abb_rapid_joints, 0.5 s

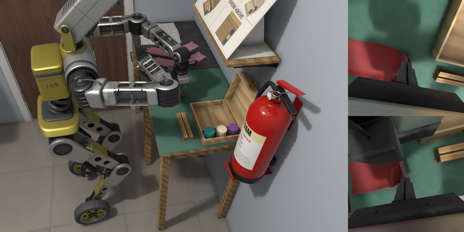R joints 100 28 -105 124 -112 82 -76, 400 -74 56, 40 -4 -91, -9 -100 0, 2. L joints 93 -4 -97 64 -87 83 63, 485 -77 53, 5 0 -100, -9 -100 0, 2. Torso joints 318. Base. Camera 53 -1061 991, 27 64 -72, 94 -33 6
T_ROB_R: MoveAbsJ [99.7,28.4,-104.8,124.1,-112.4,81.9,-76.0], vmax, fine, tool0;
T_ROB_R: g_MoveTo 2.3;
T_ROB_L: MoveAbsJ [93.4,-4.2,-97.4,63.9,-86.5,83.4,62.7], vmax, fine, tool0;
T_ROB_L: g_MoveTo 2.2;
Set_torso [317.5];
Set_base [0.0,0.0,0.0];

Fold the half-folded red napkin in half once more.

T_ROB_R: MoveAbsJ [102.3,18.7,-99.6,116.9,-105.9,85.6,-74.8], vmax, fine, tool0;
T_ROB_R: g_MoveTo 1.7;
T_ROB_L: MoveAbsJ [98.2,5.2,-97.0,72.2,-82.8,85.2,61.4], vmax, fine, tool0;
T_ROB_L: g_MoveTo 1.0;
Set_torso [316.3];
Set_base [0.0,0.1,0.0];
